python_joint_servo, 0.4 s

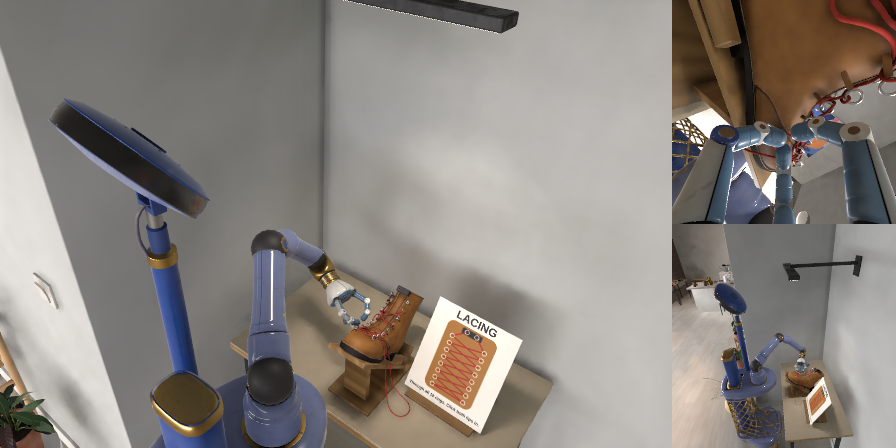R joints -46 58 -26 86 -27 89 134, 460 29 994, -26 -90 -36, 0 -37 93, 11, tips 0 -6 131, 15 8 133, -15 8 133. Torso joints 583. Base. Camera -517 -618 2174, 65 50 -57, 62 -79 2
arm.servo_j([-0.806, 1.007, -0.462, 1.501, -0.467, 1.561, 2.342])
arm.gripper.move(0.011)
arm.move_thumb(0.000, -0.006, 0.131)
arm.move_index(0.015, 0.008, 0.133)
arm.move_middle(-0.015, 0.008, 0.133)
torso.move(0.583)
base.move(0.000, 0.000, 0.000)

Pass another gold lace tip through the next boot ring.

arm.gripper.move(0.012)
arm.move_thumb(0.000, 0.009, 0.120)
arm.move_index(0.015, 0.009, 0.133)
